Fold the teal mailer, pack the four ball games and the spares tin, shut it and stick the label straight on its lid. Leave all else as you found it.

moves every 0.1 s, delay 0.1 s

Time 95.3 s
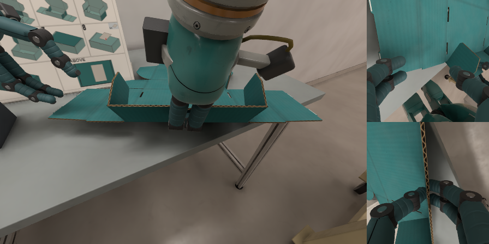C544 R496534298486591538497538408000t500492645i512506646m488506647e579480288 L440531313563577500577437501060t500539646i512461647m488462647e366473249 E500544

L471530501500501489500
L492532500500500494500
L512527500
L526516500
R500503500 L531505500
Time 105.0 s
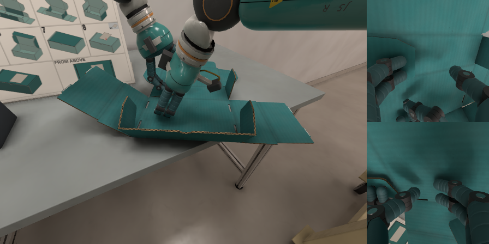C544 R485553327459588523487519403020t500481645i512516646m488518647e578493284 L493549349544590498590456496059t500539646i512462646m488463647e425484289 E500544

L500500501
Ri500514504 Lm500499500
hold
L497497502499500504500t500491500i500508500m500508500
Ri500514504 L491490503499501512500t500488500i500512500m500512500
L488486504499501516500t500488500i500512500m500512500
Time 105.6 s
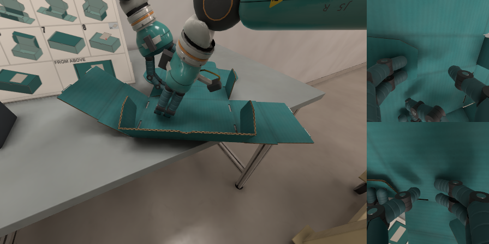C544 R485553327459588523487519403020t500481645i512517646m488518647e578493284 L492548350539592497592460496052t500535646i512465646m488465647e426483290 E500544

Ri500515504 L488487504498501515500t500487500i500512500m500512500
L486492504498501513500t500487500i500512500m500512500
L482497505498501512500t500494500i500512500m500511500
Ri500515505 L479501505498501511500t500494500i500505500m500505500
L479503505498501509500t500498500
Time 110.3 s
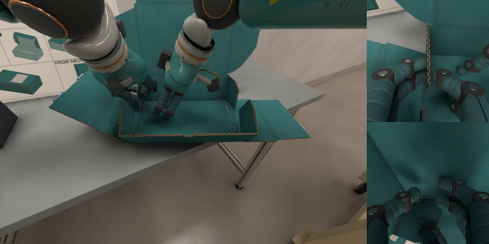C544 R484552326459589521487517402023t500481645i512522648m488518647e577493284 L471547327499580560600500501000t500507645i512493645m488493647e401474284 E500544

Ri500494500 L501505498
hold
R505508503i500495500
R512492502i500497501
R521472500i500499501 L501506499
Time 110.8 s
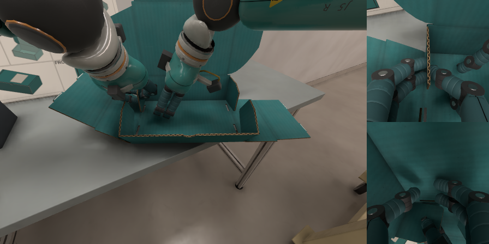C544 R485553326459589522487518402019t500481645i512515647m488518647e578493284 L472547327499579562600500501000t500507645i512493645m488494647e401476283 E500544

R523456497i500501500
R525455496500500501500i500503499 L500507498
R531463496499500504500 L500508498
R538472495499500507500
R546485494500501511500e552493470
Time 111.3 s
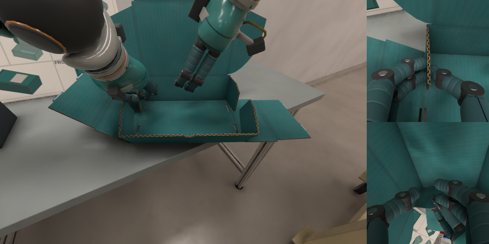C544 R500532325456587523486518403020t500481645i512517647m488518647e592483282 L472547327499579562600500501000t500507645i512493645m488494647e402476283 E500544

R550493495500501515500
R551497495499501516500 Li500515494m500518490
R552498495500501516500 L500507499
R548503494500501517500
R543509493499501518500
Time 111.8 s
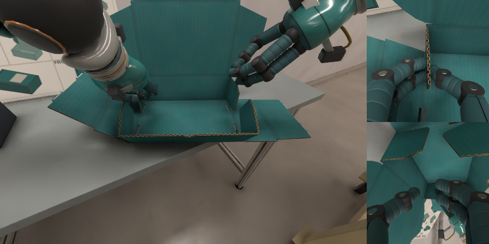C544 R527528322435572524479514403021t500481645i512518647m488518647e619481261 L472547327499579562600500501000t500507645i512493645m488494646e401476283 E500544

R533518492499501518500
R523527492500501517500
R515534491500501517500
R511535491500501517500
R507524493501501512500
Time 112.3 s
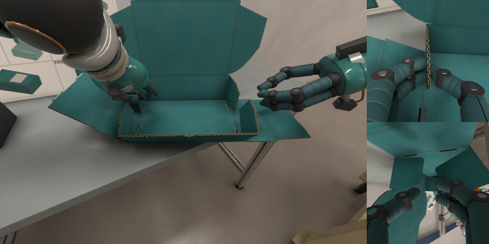C544 R541540317416548525474505404021t500481645i512518647m488518647e627494240 L472547326499579562600500501000t500507645i512493645m488494646e401476283 E500544

hold
hold
R499501501
hold
Rt500489503i500511503m500511503
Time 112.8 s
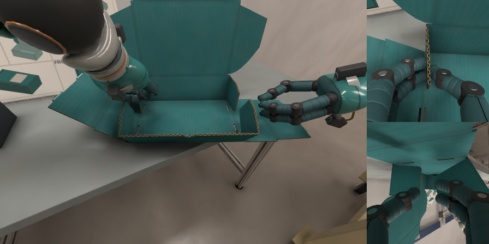C544 R542544316413541526473504404021t500481645i512518647m488518647e625502235 L472547326499579562600500501000t500507645i512493645m488494646e401476283 E500544

Rt500462503i500538503m500538503
Rt500438495i500557497m500556497
Rt500434481i500565484m500565484
Rt500452477i500551479m500551479
Rt500474482i500532482m500532482
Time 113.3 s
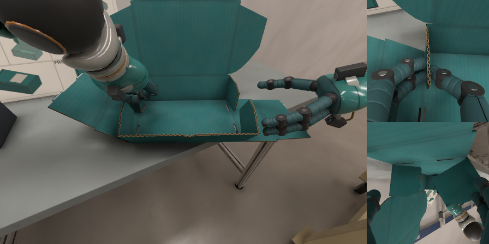C544 R542544316413541526473504404126t500415639i512580643m488580643e625502235 L472547326499579562600500501000t500507645i512493645m488494646e401476283 E500544

hold
hold
Rt500495495
Rt500497497m500501499
R498501500
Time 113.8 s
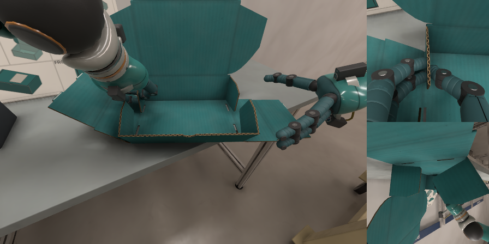C544 R542544316413541526473504404126t500399627i512602629m488602629e625502235 L472547326499579562600500501000t500507645i512493645m488494646e401476283 E500544

R491503500
R484505501
R481506501
R481506501
R481506501
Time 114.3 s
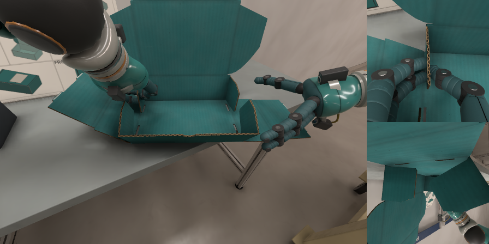C544 R535546316413541526473504404126t500398626i512602629m488601629e623504237 L472547326499579562600500501000t500507645i512493645m488494646e401476283 E500544

R483505503 Lm500519489
R491503510
R497501516498500500500m500501499
R499498519496500500500
R498497517495497500500m500502499
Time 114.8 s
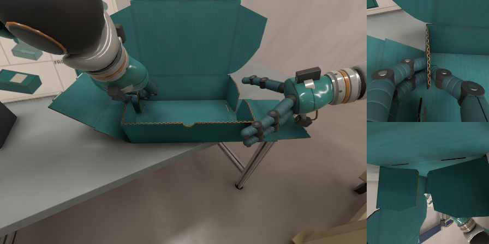C544 R529547321412541525474502404126t500398626i512602629m488601629e619506242 L472547326499579562600500501000t500507645i512493645m488494646e401476283 E500544

R494496511495491501500
R491496505496486501500
R489497503496483501500
R491498502498484501500m500499501
R495501502502489501500m500499501
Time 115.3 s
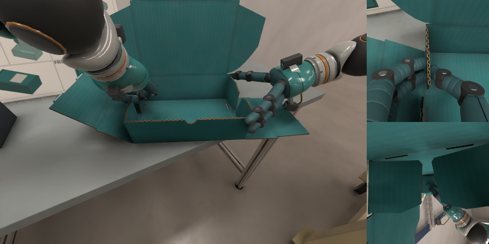C544 R525545324409541502495494400126t500398626i512603628m488604628e611506255 L472547326499579562600500501000t500507645i512493646m488494646e401476283 E500544

R499504501505495500500
R501503500504498500500m500499500
Rm500498501
hold
Rm500498501
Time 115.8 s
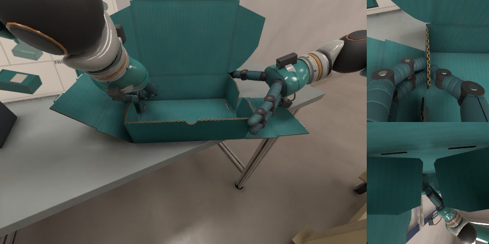C544 R524545324409540496503498400126t500398626i512603628m488603628e607506259 L472547326499579562600500501000t500507645i512493646m488494646e401476283 E500544

hold
R502503502501499500500t500508507i500491506
R503503503502497500500t500505504i500498501m500499501
R503503502502497500500t500507505i500495504m500494505
Rt500512507i500491506m500488509
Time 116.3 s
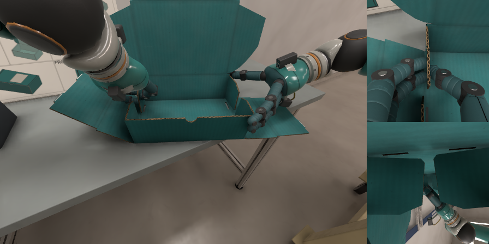C544 R525546324409541494506498400126t500403630i512598631m488601629e606506260 L472547326499579562600500501000t500507645i512493646m488494646e401476283 E500544

Rt500510506i500492506m500488508 L500506500
Ri500493504m500490506
Rt500503502i500496502m500493504
Rt500507505i500493503m500490505
Rt500508505i500493503 Li500514495
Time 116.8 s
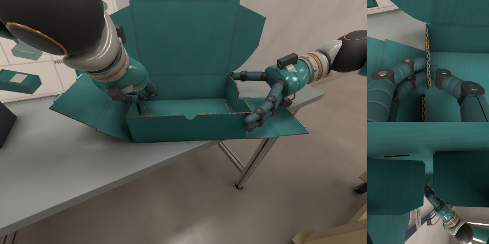C544 R526546324409540493507499400126t500412635i512590637m488592635e606506260 L472547326499579562600500501000t500507645i512492646m488494646e401476283 E500544

Rt500509505i500493503m500490504 L500505500t500488494i500508497m500511494
Rt500511506i500491504m500490505 L500503501t500499500i500501500m500501500
Rt500512506i500491504 L501501501500500500500t500501500i500499500m500499500
Rt500512506i500491504m500492505 L501498501t500502500i500498500m500498500
Rt500511506i500492504m500492504 L501488497t500503499i500497499m500496499e500490501
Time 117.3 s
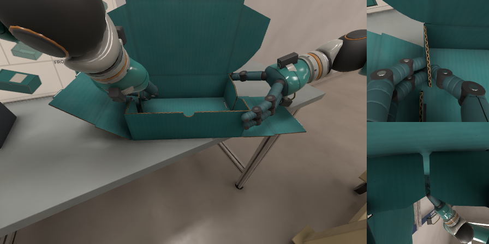C544 R525546324409540494506499400126t500417639i512584639m488586638e606506260 L472548326499579562600500501001t500510646i512490646m488492647e402476283 E500544

Rt500509504m500494503 L500469489500500501500t500505499i500495499m500493499e497478502
Rt500505503i500495503m500496502 L496457483500500499500t500506500i500494500m500494500
Rt500502501i500497502m500498501 L488457485498500495500i500497501
Rt500499500i500498501m500500501 L478465493497500490500
Rt500498499i500499500m500501499 L469477502496500485500
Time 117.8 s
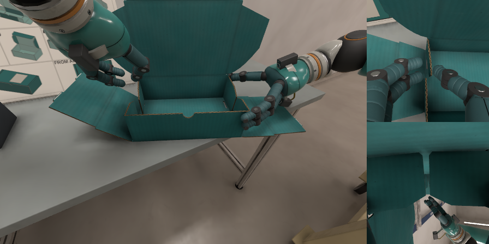C544 R525546324409540494506499400126t500416639i512584640m488586638e606506260 L469530320503579561600495501013t500516645i512484646m488486646e396466282 E500544

Rt500498499i500501500m500502499 L465486506495500483500
Rt500498499i500501499 L463489508495500482500
Ri500501500 L464491508495501482500
L464495507495502482500e471481456
L467500506495502482500
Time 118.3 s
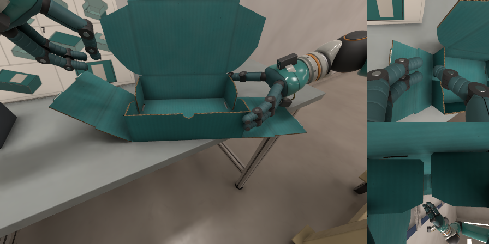C544 R525546324409540494506499400126t500410636i512587638m488589637e606506260 L451522324529579553593464503013t500516645i512485647m488486646e372456259 E500544

Rt500501501i500499500 L470505505495502484500
Ri500500499 L474510504496503485500
L478512504497503487500
Rt500502501i500501500 L479513504497503488500e494513489
Rm500499501 L481514503496504488500e493523489
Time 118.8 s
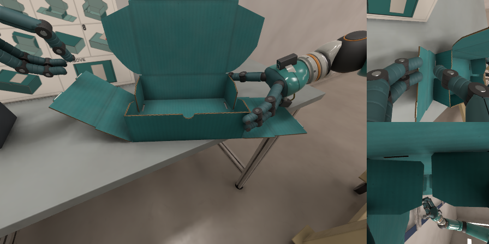C544 R525546324409540494506499400126t500409635i512588637m488590636e606506260 L436526326552572546580440503013t500516645i512485647m488486646e364452245 E500544

Rt500503502 L478517502496504487500e494531490
Rt500504502i500499500 L476520503496505485500e496538491
L481513503497504488500e498531493
Rt500502502m500498501 L492505501499502494500
Rt500503502i500497502
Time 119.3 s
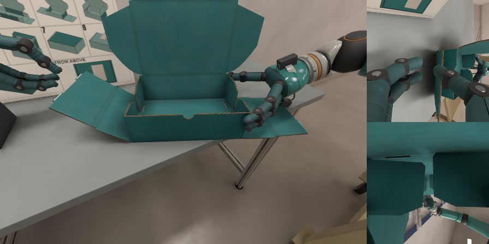C544 R525546324409541494506499400126t500410636i512589637m488591636e606506260 L425534328569561538565424504013t500516645i512485647m488486646e362467240 E500544

Rt500507504i500495503m500497502
Rt500507504m500497502
Rt500504502i500496502
Rt500501501i500497502m500498501
L501501499
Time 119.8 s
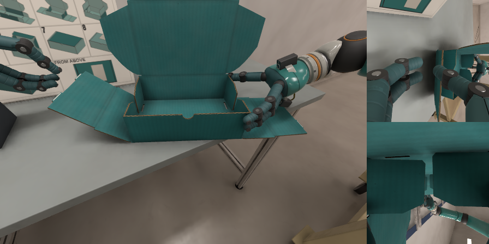C544 R525546324409540494506499400126t500412637i512588638m488591636e606506260 L425534328570561538565424503013t500516645i512485647m488486646e362468240 E500544

Rt500499500i500498501
Ri500499500 L500501499
hold
Rt500501500i500500501
Ri500500501 L500500501
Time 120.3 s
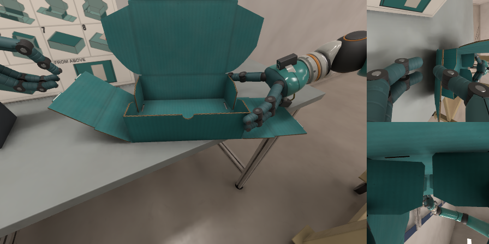C544 R525546324409540494506499400126t500409636i512588637m488591636e606506260 L426534327570561538565424503013t500516645i512485647m488486646e362468240 E500544

R498500499500501500500 L499500503500502500500
R497500497500502500500i500499500 L497500506500503500500
R496500496500503500500i500497501 L496500508500503500500
R497500496500503500500t500504502 L497500507500503500500
R498500498t500507504i500495502m500497502
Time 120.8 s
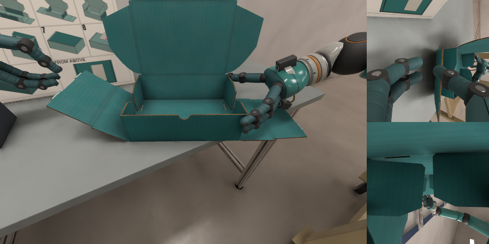C544 R524546323409540496503499400126t500409635i512589637m488591636e607507258 L424534330571561535565424501013t500516645i512485647m488486646e363470242 E500544

Rt500510506i500494503m500496503
Rt500512507i500491505m500493504
Rt500511506i500491505m500493504
Rt500506503i500493504m500495503
Rt500501500i500496502m500498501
